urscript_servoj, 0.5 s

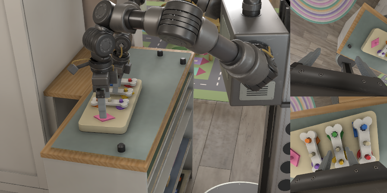R joints 108 12 -113 101 -69 4 7, 547 -104 74, 18 -3 -98, -16 -99 0, 42. L joints 137 31 -132 92 -75 38 141, 541 330 259, 0 0 -100, 0 -100 0, 110. Torso joints 639. Base. Camera 366 1593 1024, 3 -86 -51, -100 -2 -4
servoj([1.8934, 0.2062, -1.9760, 1.7570, -1.2022, 0.0706, 0.1171]) # right
rq_move(158) # right
servoj([2.3929, 0.5419, -2.3118, 1.6071, -1.3081, 0.6698, 2.4629]) # left
rq_move(0) # left
set_torso([0.639])
set_base([0.000, 0.000, 0.0000])

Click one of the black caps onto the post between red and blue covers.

servoj([2.0021, 0.4675, -1.9771, 1.8959, -1.2533, 0.1822, -0.0106]) # right
servoj([2.3928, 0.5446, -2.3125, 1.6080, -1.3074, 0.6688, 2.4618]) # left
set_base([0.000, 0.000, 0.0002])
